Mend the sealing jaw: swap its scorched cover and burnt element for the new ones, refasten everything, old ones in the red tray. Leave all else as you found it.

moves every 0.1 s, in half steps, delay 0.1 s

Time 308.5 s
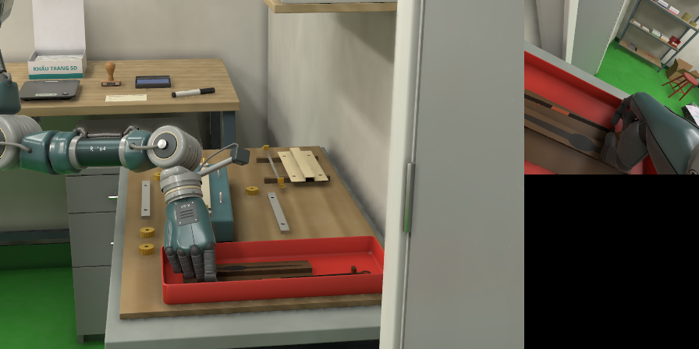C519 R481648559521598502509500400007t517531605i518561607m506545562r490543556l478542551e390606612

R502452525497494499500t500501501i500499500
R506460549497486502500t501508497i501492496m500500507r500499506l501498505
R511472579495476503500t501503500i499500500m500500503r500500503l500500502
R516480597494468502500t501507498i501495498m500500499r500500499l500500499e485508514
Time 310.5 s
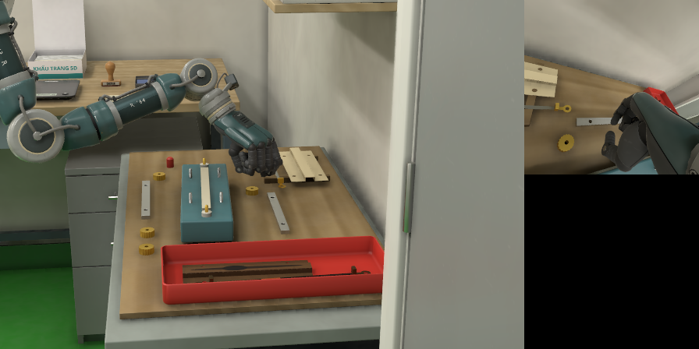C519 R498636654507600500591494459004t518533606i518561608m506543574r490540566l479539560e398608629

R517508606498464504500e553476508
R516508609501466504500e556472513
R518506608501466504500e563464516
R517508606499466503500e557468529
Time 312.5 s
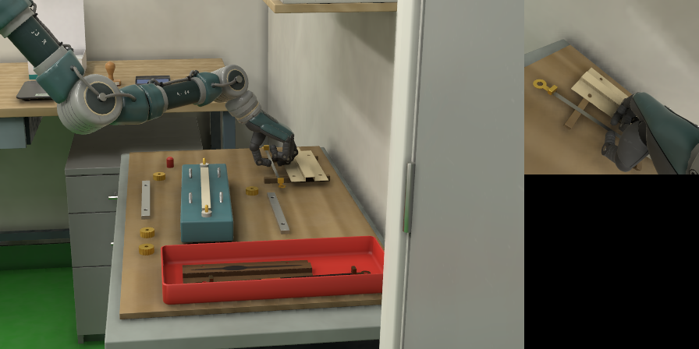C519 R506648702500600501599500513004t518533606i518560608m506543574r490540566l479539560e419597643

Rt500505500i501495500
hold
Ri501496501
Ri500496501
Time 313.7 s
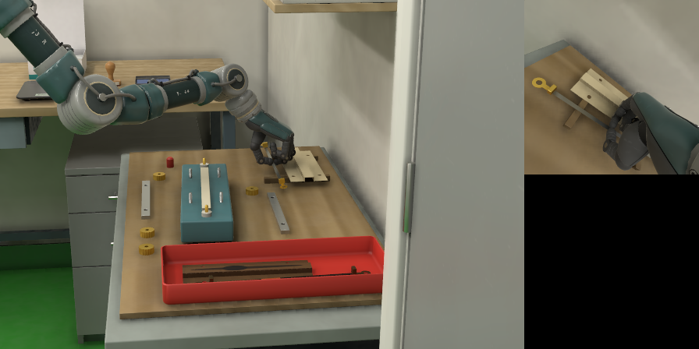C519 R506647702500600500599500513000t518538606i519553607m506543571r490540562l479539556e419597643

R498472501m500500497r500500497l500500498
R498470501
R498480501m500500497r500501498l500501498
hold
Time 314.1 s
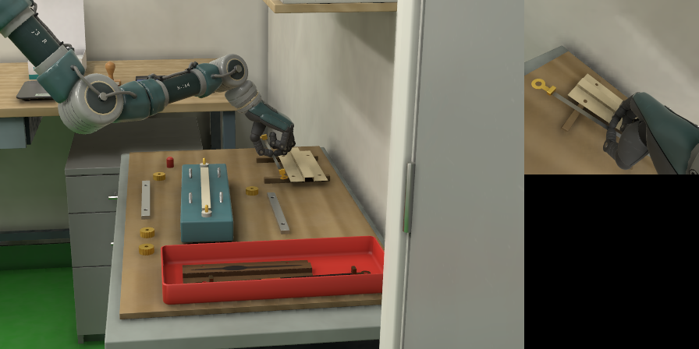C519 R506642703500600501599500513000t518538606i519553608m506544567r490540559l479540554e420597642

hold
R489494483m500501499r500501499l500501499
R478490462500502500500
R464484438
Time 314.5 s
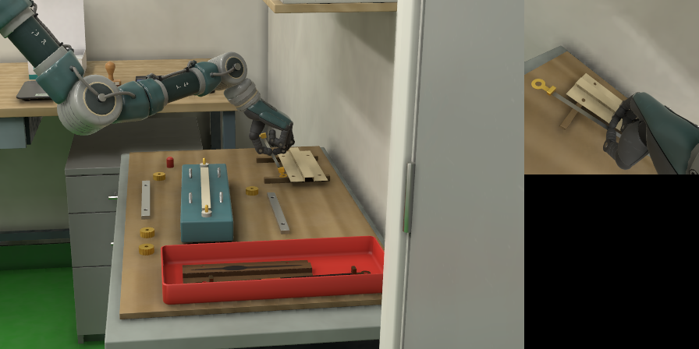C519 R505641700500600500599500513000t518538606i519553608m507544565r490541558l478541552e420597641

R455482424500502500500e470512424
R451480415498502501500
R452478412498504501500
R451478415
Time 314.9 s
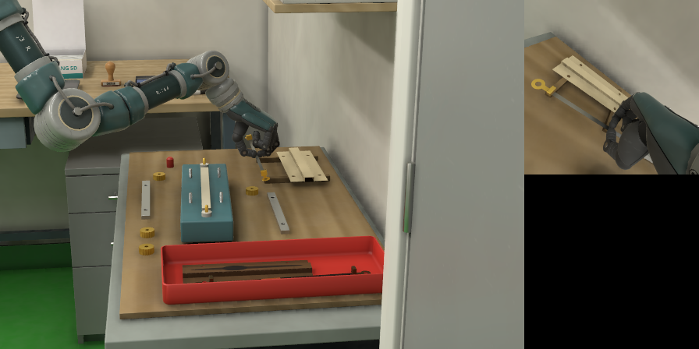C519 R496637683500600500599500511000t518538606i519553608m507544565r490542558l478541552e413600626

R451478415500502500500
R450480413500502500500
R452480412498504501500
R452486412
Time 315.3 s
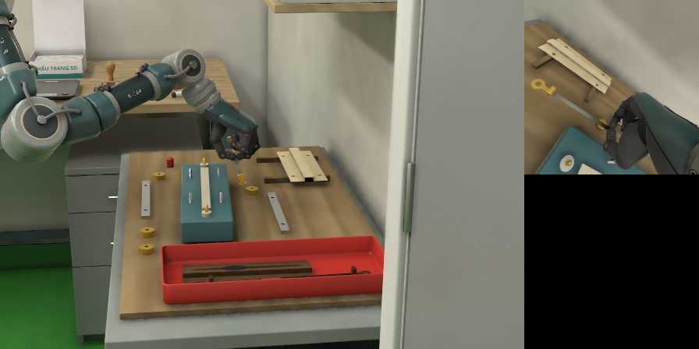C519 R486633665500600500600500509000t518538606i519553608m507544565r490542558l478541552e402600609

R451492415498502501500
R454496418500502500500e447468422
R458500429500502500500e452466431
R471510452
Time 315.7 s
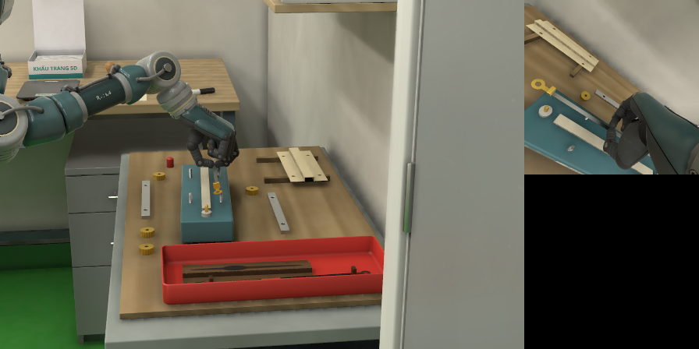C519 R476631647500600500600500508000t518538606i519553608m507544565r490542558l478541552e390595593

R485518477
R495514492
hold
hold
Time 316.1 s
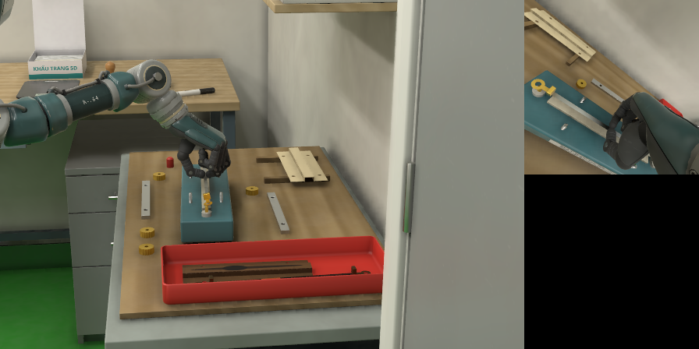C519 R473634641500600500600500507000t518538606i519553608m507544565r490542558l478541552e385592587

hold
R497500502497502499500
R497500502496504501500
R498504504
R498508504
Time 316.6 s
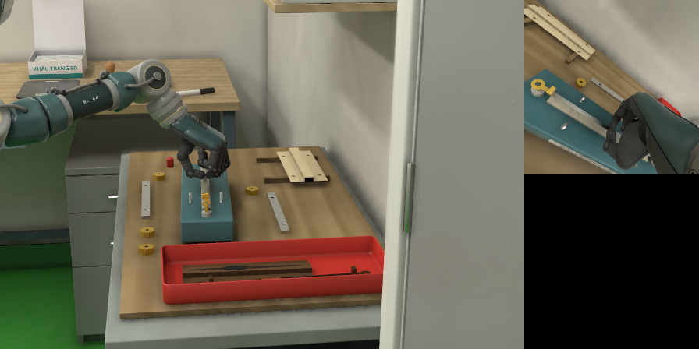C519 R473634641500600498600501506000t518538606i519553608m507544565r490542558l478541552e385593587

R498512501
R498512501
R497512502
R497510502
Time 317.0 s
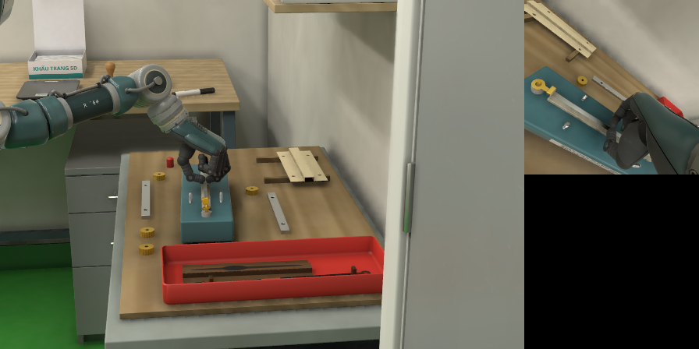C519 R473637641499600498600501505000t517538606i519553608m507544565r490542558l478541552e385593588

R497506502
hold
hold
Rt500502499i500499500
Rt500499500i500499500
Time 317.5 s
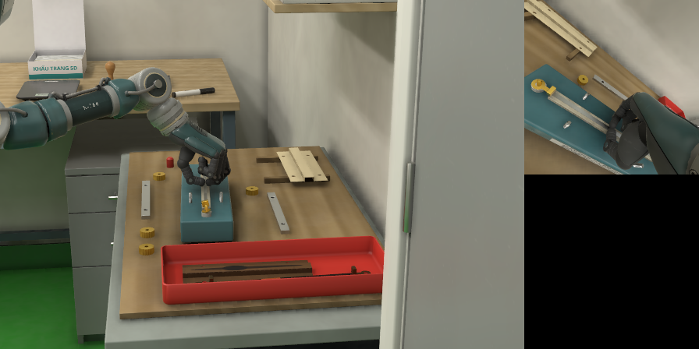C519 R473638641499600498600501505000t517538606i519553608m507544565r490542558l478541552e384594588

Ri500501500
Rt500498500i500502500
Rt500497500i500503500
Rt500497500i499504500
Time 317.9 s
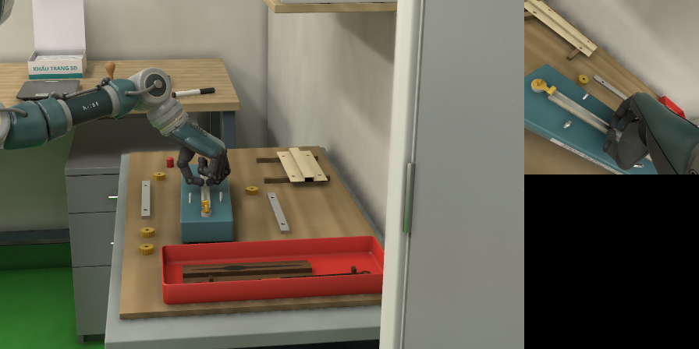C519 R473638642499600498600501506000t517537606i519554607m507544565r490542558l478541552e384594588

Rt500497500i499507500m500499504r500500502l500499502
Ri499507500m500500506l500499504
Rm500499507r500499506l500499503
Ri500501501m500500505
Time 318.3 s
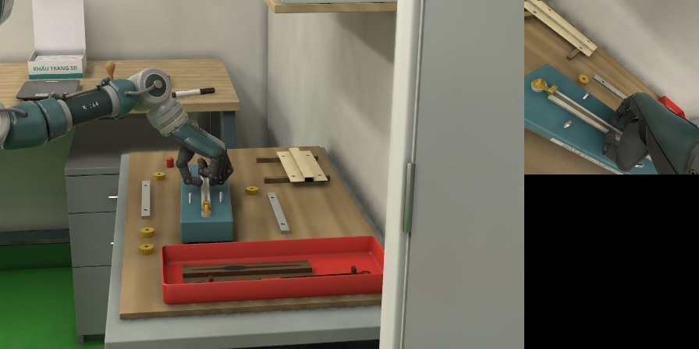C519 R473638641499600498600501506004t517534606i518562607m507544569r490542560l478540555e384594588

Ri500499500r500499505l500500502
Ri500498500m500500502
hold
Rl500500502
Rl501499503
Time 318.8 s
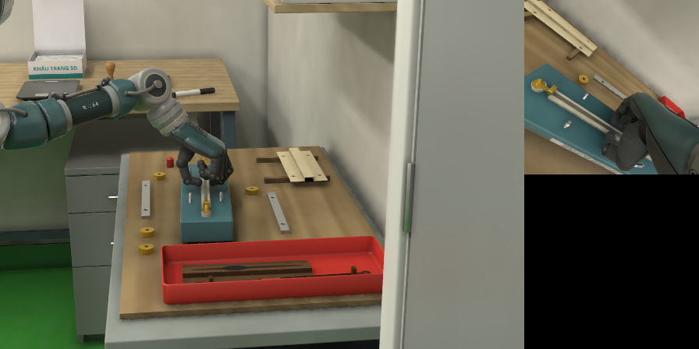C519 R473638641499600498600501506004t517533606i518561608m507543574r490540566l478540557e384594588

R497492507l501499502
R492476517
R484468541t500494500i499506500
R473470572500498500500
R465480597
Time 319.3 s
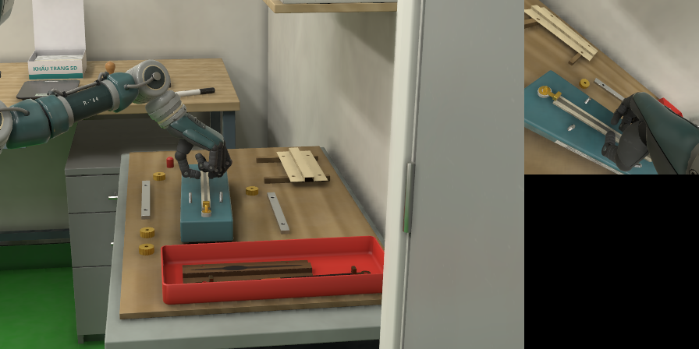C519 R472634645500600498600501506006t517532606i518562608m507543574r490540566l479539559e385595590

R462490606502496499500t500498500
R460498607t500499500
R461502605
R461508605500498500500e507530569
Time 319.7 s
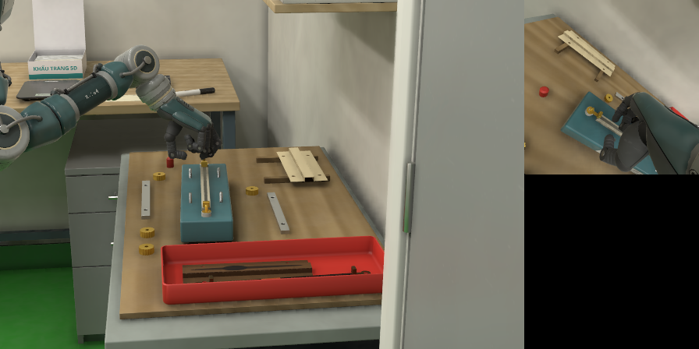C519 R464632666500600499600500508013t517527606i517567608m507543574r490540566l479539559e388603603

R461518605501496502500
R461526605
R461528602502496499500
R462528599
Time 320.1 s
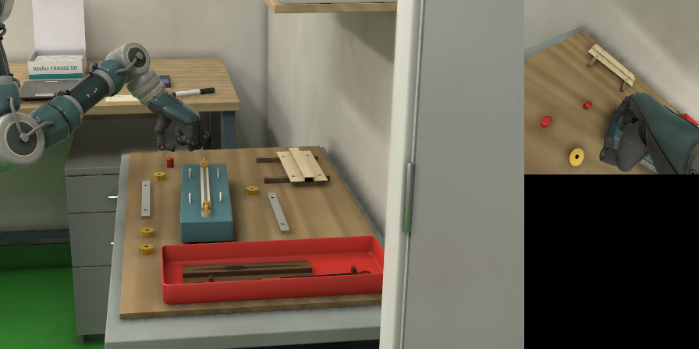C519 R457635688499600499600501509013t517527606i517567608m507543574r490540566l479539559e389609619

R465526592
R472526574501498502500e497508550
R482528545
R492524520
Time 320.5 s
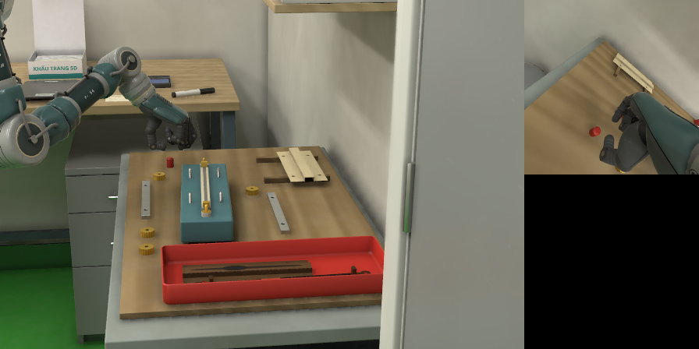C519 R450641707500600500599500511013t517527606i517567608m507543574r490540566l479539559e387612633

hold
R497502502
R498500501
hold
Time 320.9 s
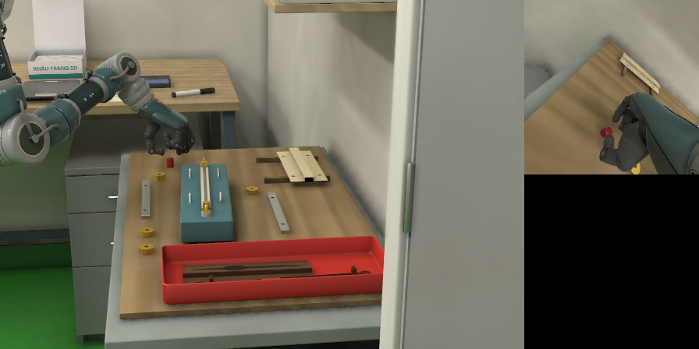C519 R449644710499600501599501511013t517527606i517567608m507543574r490540566l479539559e386612634

hold
R496510498
R495522496
R496530498
R497528499
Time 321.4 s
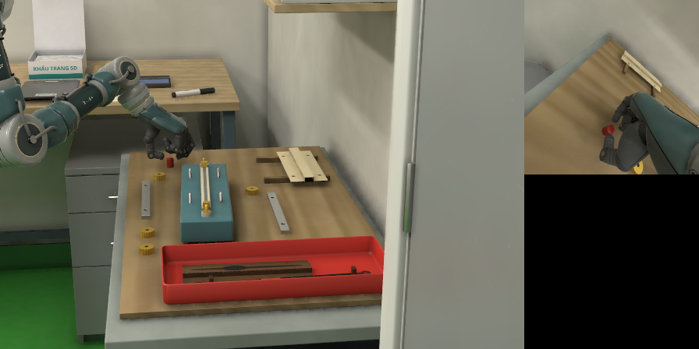C519 R449647709499600500599501511013t517527606i517567608m507543574r490540566l479539559e385612633

R498516501
R498506501
hold
Rt500503500i500497500
Rt500505500i500495500
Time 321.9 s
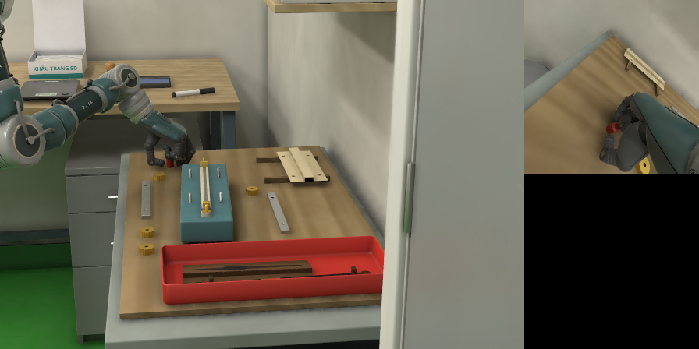C519 R449650709499600501599501511013t517527606i517567608m507543574r490540566l479539559e385613633

hold
Ri501495500
Ri501495500
Rt500502500i501495500
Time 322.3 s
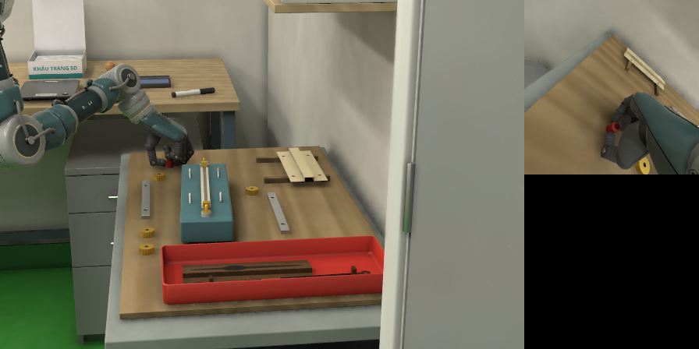C519 R449650709499600501599501511006t517532606i518562608m507543574r490540566l479539559e385613633

Rt500499499i500499499
Rt501502498i500498498m500500498r500500498l500500498
Rt501505497i501496497m500500497r500500497
Rm500500497l501500497
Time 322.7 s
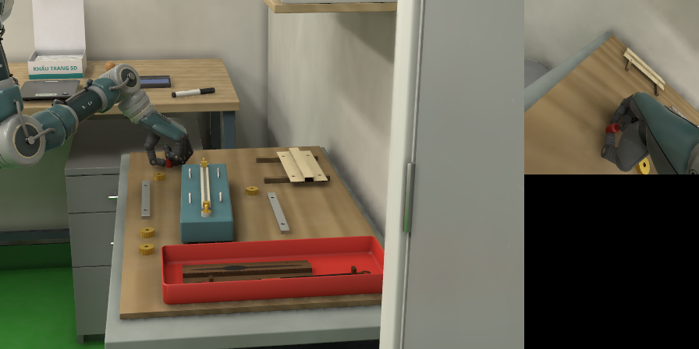C519 R449650709499600501599501511006t517531606i518560608m507543574r490540565l479539559e385613633

R498498501t500505498i501494497m500500497r500500497
R498492501m500500497r500500497l501501497
R498488501m500500497
R498484501t501505498m500500497r499500497l500500498
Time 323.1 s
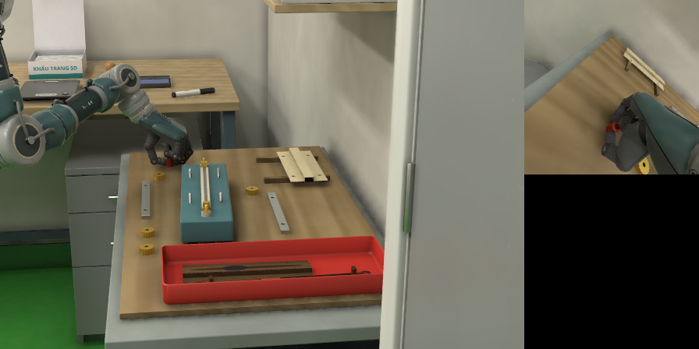C519 R449649709499600501599501511004t518533606i518559607m507543569r491540561l479539556e385613633

R497480502m500500497l500500498
R498474504m500500497r500501497l500500498
R499472503
R498482501m500501498l500501498
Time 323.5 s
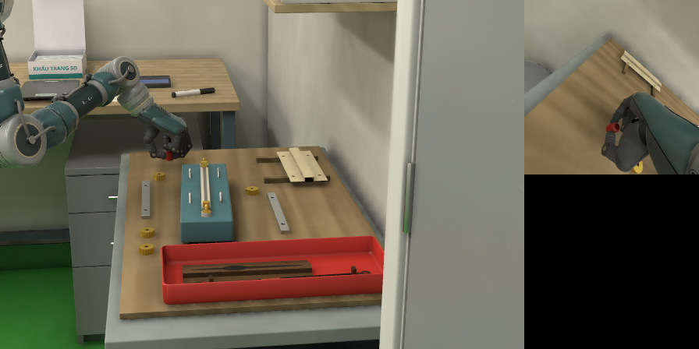C519 R448645709499600501599501511003t518533606i518559607m507543566r490540558l479540553e385613633

hold
Rm500501498r499501499
R498500501
R499498498
R504492481r500502499l500501500
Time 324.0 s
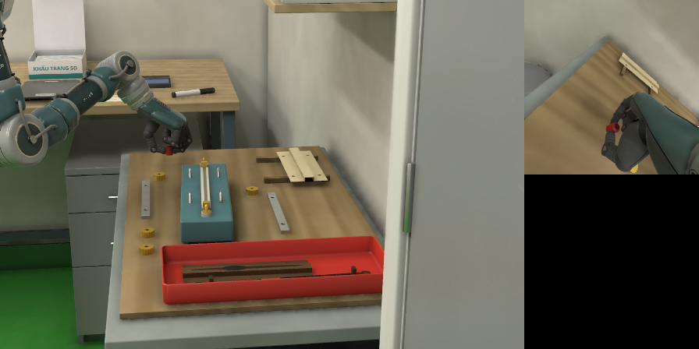C519 R448643709499600501599501511004t518533606i518559607m507545563r490542556l478541551e386612634

R510486460499500498500e508494461
R517480434
R522474416
R524470405
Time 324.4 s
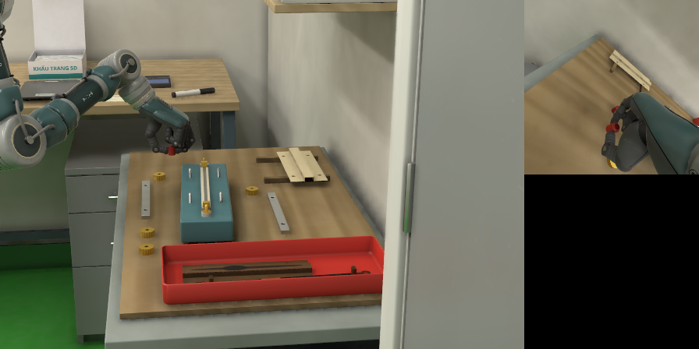C519 R451640698500600500599500511004t518533606i518559607m507545563r490543556l478542551e387611627

R523470404499502498500
R523472404497502499500e502470420
R526474404
R527476403
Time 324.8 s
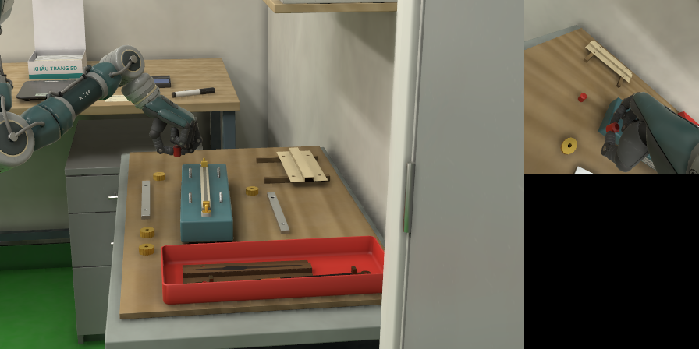C519 R457634677500600499599500511004t518533606i518559607m507545563r490543556l478542551e386607610

R525480403
R524486401499502498500
R525494400
R525498400497502499500
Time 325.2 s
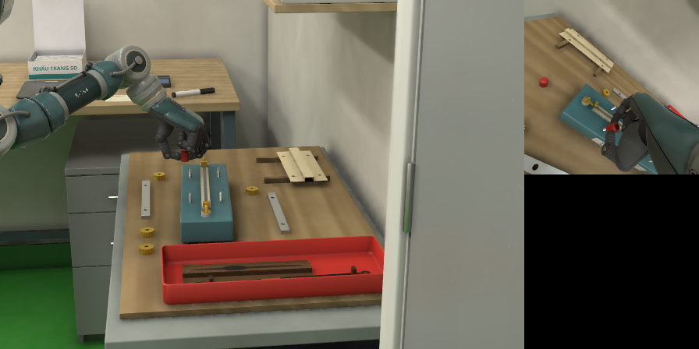C519 R462630656501600499599500510004t518533606i518559607m507545563r490543556l478542551e384598594

R525498400e486442431
R526498401e486438435
R525498400499502498500e485438441
R525498400
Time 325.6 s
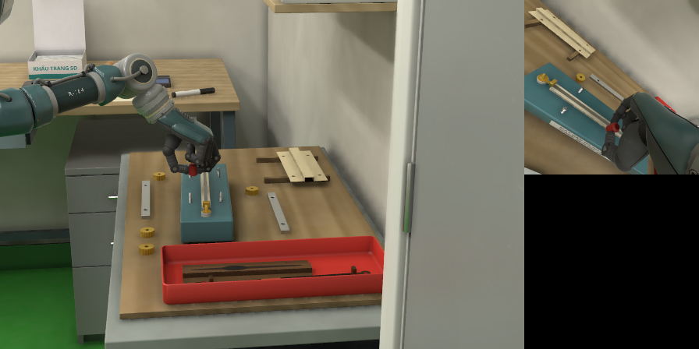C519 R468630635500600498600500510004t518533606i518559607m507545563r490543556l478542551e381586580

R525498403496500498500
R523498408
R521500419499502498500
R513508444
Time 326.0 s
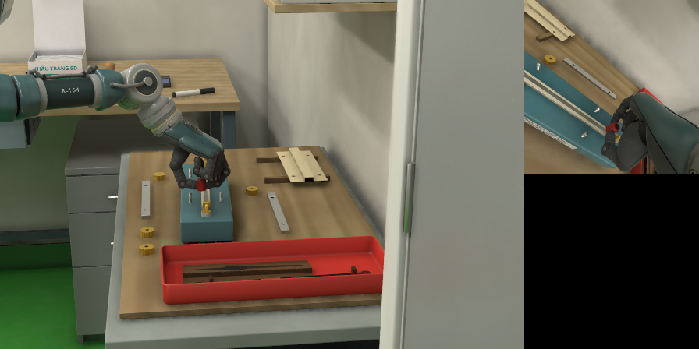C519 R474630614501600496600499509004t518533606i518559607m507545563r490543556l478542551e379574570

R505518471
R501516490
hold
hold
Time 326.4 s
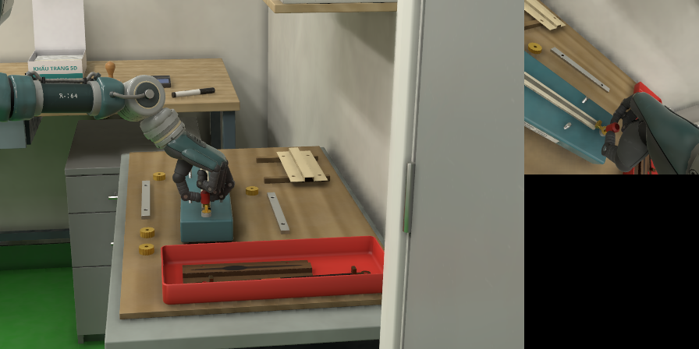C519 R475633608501600497600499508004t518533606i518559607m507545563r490543556l478542551e378572569

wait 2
R498500504499500498500
hold
R498506501499500498500
R498512501
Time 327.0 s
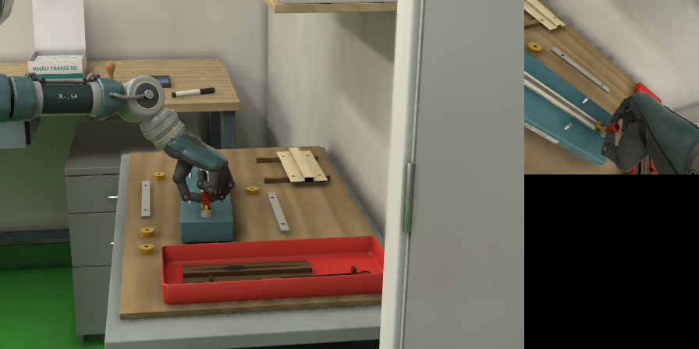C519 R475633608502600496600498508004t518533606i518559607m507545563r490543556l478542551e378572569

R498516501
R498514501
R497508502t500503499i501494498
Rt500501499i500496499
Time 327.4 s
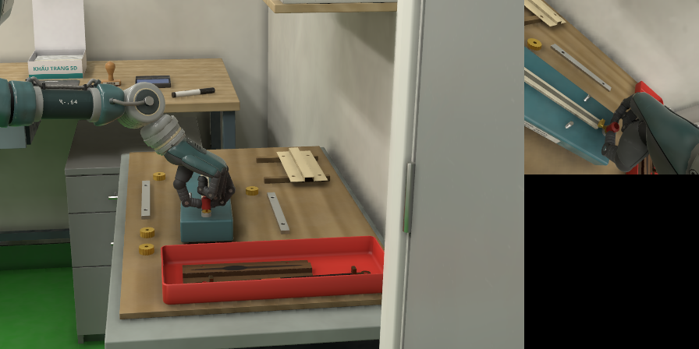C519 R476636608503600496600498508004t518533606i518559607m507545563r490543556l478542551e377574570

Rm500500502r500499502l501499501
Rm500500503l501499502
Rt500501500i500497499m500500502
Rt500501500i500499500m500500499r500501499l500501500
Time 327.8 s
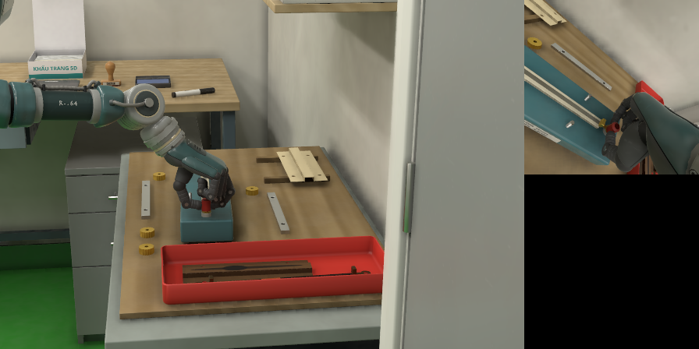C519 R475637608503600496600498508004t517533606i518560608m507545564r490542557l479541552e377574570

Rt500499500i500501500m500500498l500501499
Rt500498500m500500498
Rt500498500i500502499r500500499l500500499
Rt500497500i500502500
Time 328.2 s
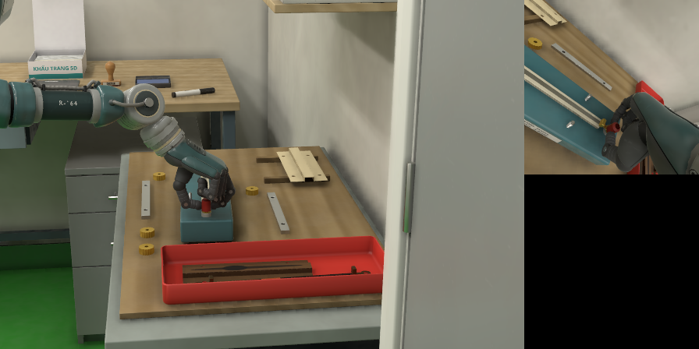C519 R475637608503600496600498508006t517532606i518561608m507545563r490543557l478542552e377574570

Rt500495501i499506500m500500502r500499501l500499501
Rt500496500m500499506r500498503l501498503
Rr500499503l501498506
Rm500500506r500499506l500500504
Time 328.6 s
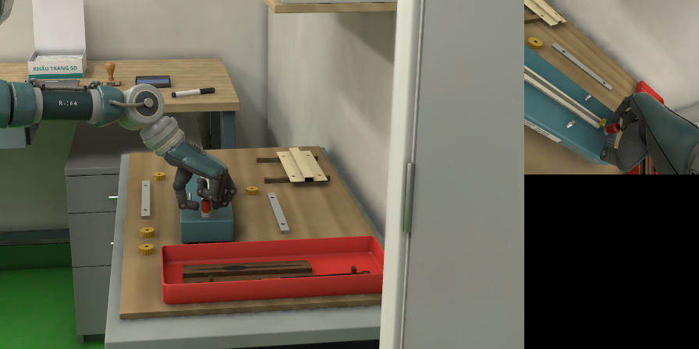C519 R475637608503600496600498508013t517527607i517566608m507544565r490542558l478541552e377574570

Rm500500506r500499505l500500502
Rr500500503l500500502
Rr500500502
Rr500500502l500500502
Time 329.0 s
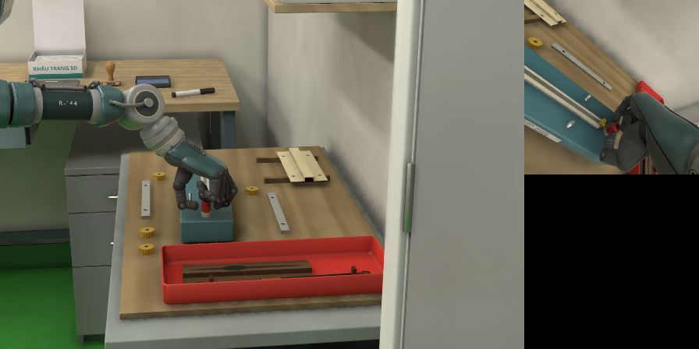C519 R475637608503600496600498508014t517527606i517567608m507544573r490541563l478540557e377574570

Rm499500501
hold
Rm499500501r500499501l501500501
Rm500500501
Rl501499501
Rm500500501
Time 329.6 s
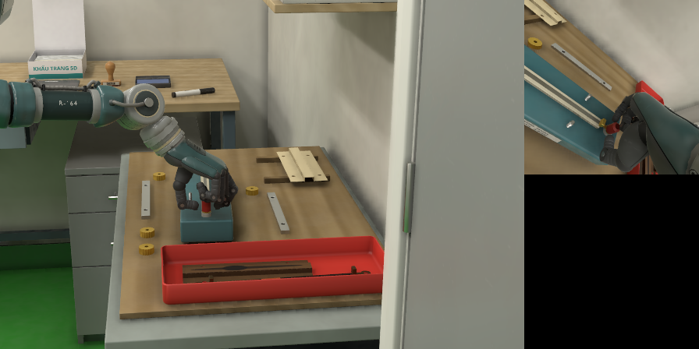C519 R475637608503600496600498508014t517527606i517567608m506543574r490540566l479540559e377574570

Rm500500501
hold
hold
hold
R498488501501500502500
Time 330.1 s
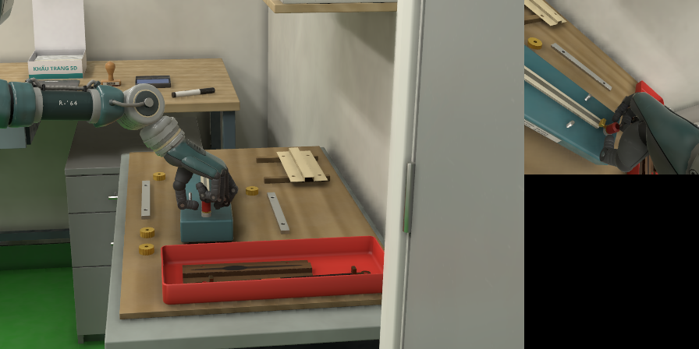C519 R475637608503600496600498508014t517527606i517567608m506543575r490540566l479539560e377574570

R498476501505500504500
R500470500505500504500
R500474500505500504500m500500499
R498484501
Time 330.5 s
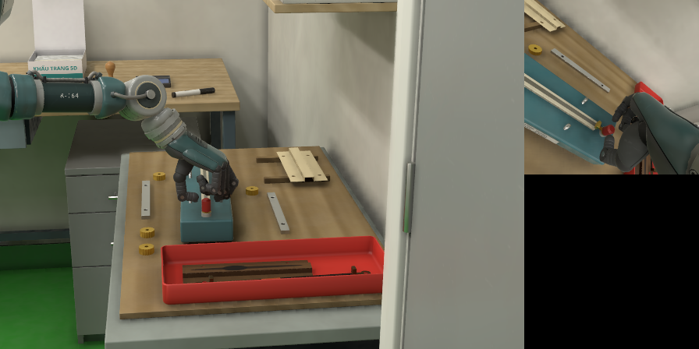C519 R475632608500600499600500508014t517527606i517568608m506543575r490540566l479539560e378571568

hold
hold
Rt500503500i500497499
Rt501505500i501494499
Ri501495500
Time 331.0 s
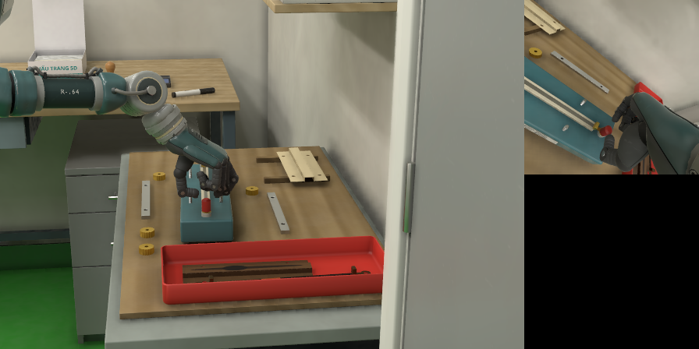C519 R475631608499600500600501508012t517528606i517566608m506543574r490540566l479539560e379570568

Rt500503500i500495500
Ri500495500
Rt500501500i501495500
Rt500502500i501496500
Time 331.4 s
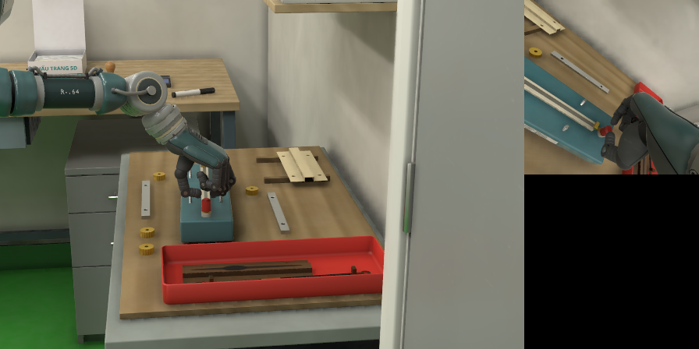C519 R475631608499600500600501508004t517532606i518560608m506543574r490540566l479539560e379570568

Rt500503500
Rt500504500
hold
Rt500499499i500498499
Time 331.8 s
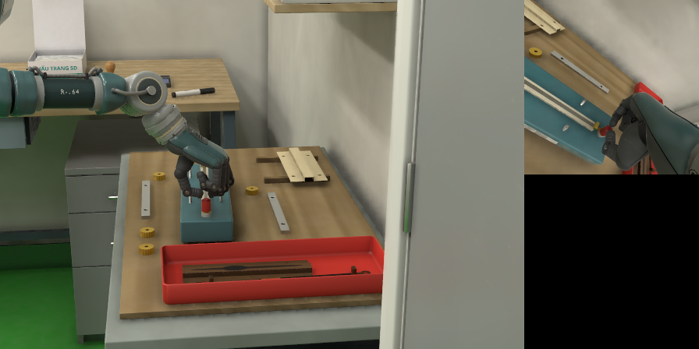C519 R475631608499600500600501508000t518536606i519557608m506543574r490540566l479539560e379570568

Rt500502498i500495498m500500499r500501498l500500498
Rt500499500i499500500m500501500r500501500l500501500
Rt500502499i500498499r500500499l500500499
R498500501t500500501i500502501m500500501r500500501l500500501
R498508501t500501500i500499500
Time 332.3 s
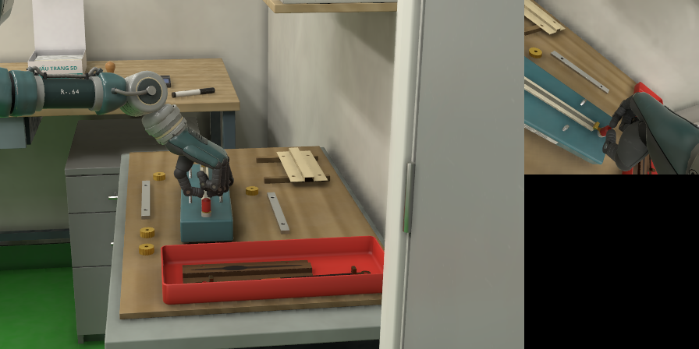C519 R475631608499600500600501508000t518536605i519555607m506544574r491540566l479539559e379570568

R498516501t501504498i501496498m500500498r499500498l500500498
R498522501t500501501i500501501m500500501r499500500l500500501
R496528501i499503502m500500501l500500501
R493534500l500500501
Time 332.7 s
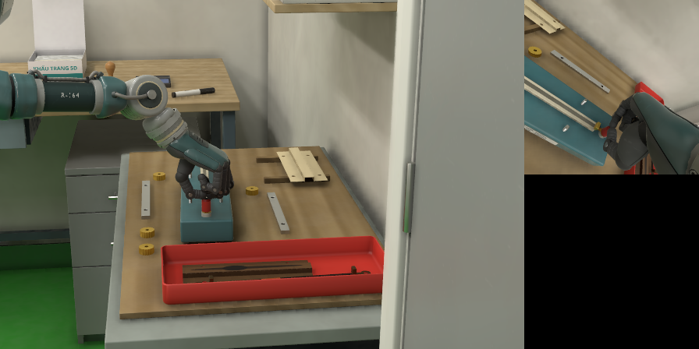C519 R476633608500600500600500508000t518539604i520553605m506543573r490540565l479539558e379571568

R494542499t500497503i499502502
Rt500500501i500498501m500500498r500500499l500500499
R494540499t501504501i501496500m500500497r500500497l501500497
Rt501506500i501494500m500500497
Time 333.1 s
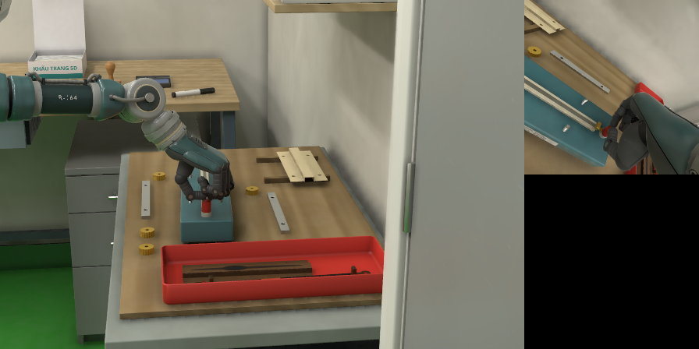C519 R476633608502600500600498508000t518539602i519554604m506543574r490540566l478539559e379572569

R493538500m500500497r500500497l501501497
R493536500t500503501i500496500m500500497
R491522501i499498502m500500499l501500500
R491508501t500498504i499503504m500500502r500500502l500500502
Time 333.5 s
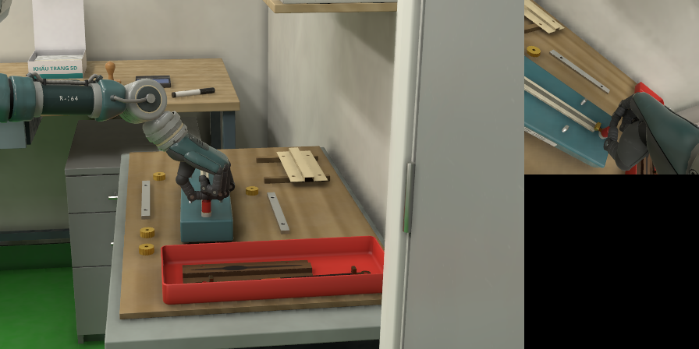C519 R476634608502600501600498508000t518540601i520552603m506543570r490540562l479540556e379572569

R492494503t500496504i499505504l500499504
R494484502t500493505i498509504m500500502r500500502l500499502
R497484502t500489504i498515504m500500502r500500502l500500502
R497490502i499510501m500500502r500500502
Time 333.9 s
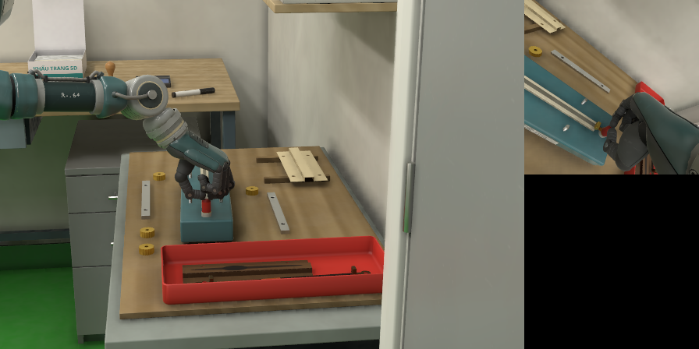C519 R476632608499600500600501508000t518537605i519557607m506543572r490540564l479539559e379570568

Ri499505500m500500502
Rt500498500
Ri500499500
R497500502
R497510502
